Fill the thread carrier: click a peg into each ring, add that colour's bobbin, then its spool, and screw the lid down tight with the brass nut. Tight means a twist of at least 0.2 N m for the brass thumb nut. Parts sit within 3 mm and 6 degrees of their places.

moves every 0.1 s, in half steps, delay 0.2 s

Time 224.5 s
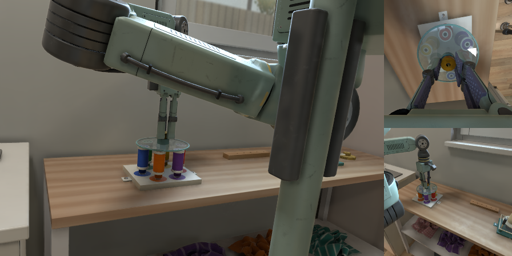C511 R486540441500600500521500402028e464490354

R500500500500614500500
R501500498500612500500e500502500
R498500499500614500500
R496500502502588501500e499506502
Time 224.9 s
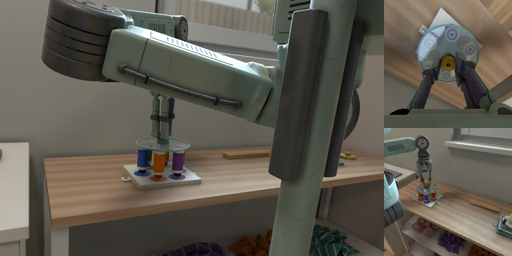C511 R486540441500600500447500415028e463494355

R499500502500546500500
hold
hold
R498500499500502500510
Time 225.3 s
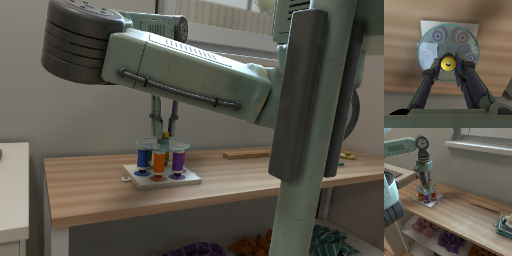C511 R486540441500600500413500451027e463495355

R498500499500502500507
hold
hold
R500500500499492502500
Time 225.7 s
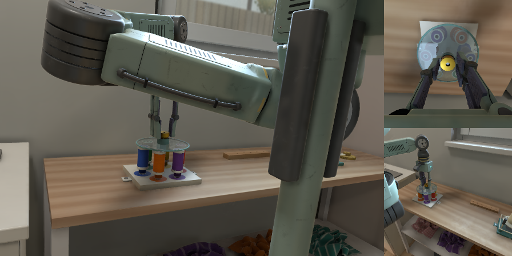C511 R486540441501600500412500452034e463496355

R500500500499460502500
R500500500500424500500
R500500500500406500500
R500500500500402500500
